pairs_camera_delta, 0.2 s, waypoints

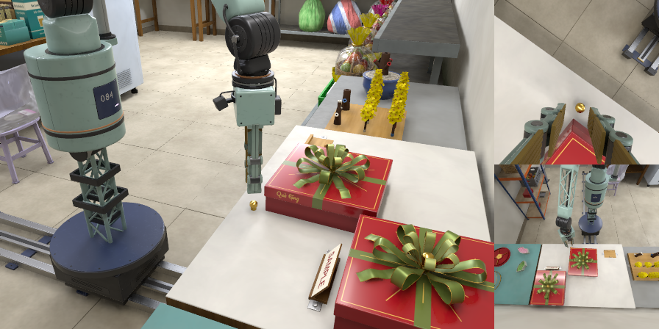R 15 35 985, 1 88 48, -9 -48 87, 39. Base. Camera 600, -1 -88 -48

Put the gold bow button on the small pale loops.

position x=+0 y=+2 z=+2 | base forward=+0 left=+0 turn_left=+0.0
